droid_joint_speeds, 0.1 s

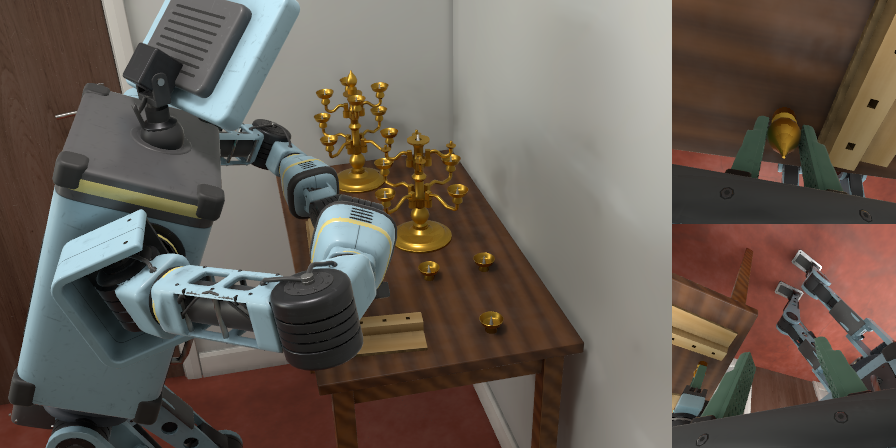R joints 132 48 -106 128 -65 73 -60, 333 -146 253, -25 20 -95, -72 -70 4, 60. L joints 84 47 -87 120 63 -84 71, 379 189 51, 0 0 -100, -5 -100 0, 31. Torso joints 433. Base. Camera 249 -1234 1055, 9 86 -50, 99 -14 -8

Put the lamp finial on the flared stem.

[0.02, 0.00, 0.02, 0.00, 0.02, 0.01, 0.01, 0.46, 0.34, 0.26, 0.27, 0.06, 0.49, -0.21, 0.99, 1.00, -0.007, 0.000, 0.000, 0.00]
